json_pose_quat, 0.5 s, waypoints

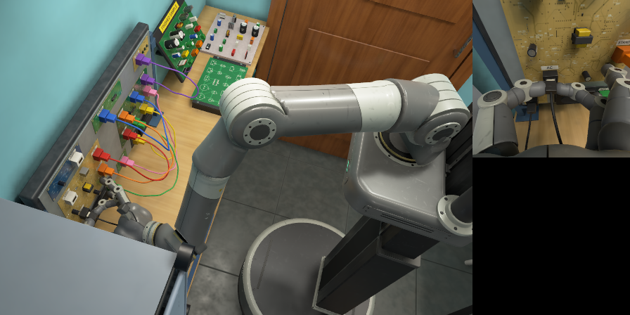R 734 317 980, 97 -2 -25, -4 -100 -7, 12, tips 0 -19 156, 30 95 176, 0 16 158, -30 94 176. Base. Camera 341 651 1946, 8 -56 -83, -94 -31 11
{"arm": {"position": [0.734, 0.317, 0.980], "rotation": [0.016, -0.791, 0.040, -0.611], "gripper": 0.012, "thumb": [0.000, -0.019, 0.156], "index": [0.030, 0.095, 0.176], "middle": [0.000, 0.016, 0.158], "ring": [-0.030, 0.094, 0.176]}, "base": [0.000, 0.000, 0.000]}

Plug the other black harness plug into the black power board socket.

{"arm": {"position": [0.745, 0.317, 0.988], "rotation": [0.020, -0.777, 0.042, -0.628], "gripper": 0.000, "thumb": [0.000, -0.001, 0.146], "index": [0.030, 0.094, 0.176], "middle": [0.000, -0.015, 0.137]}, "base": [0.000, 0.000, 0.001]}
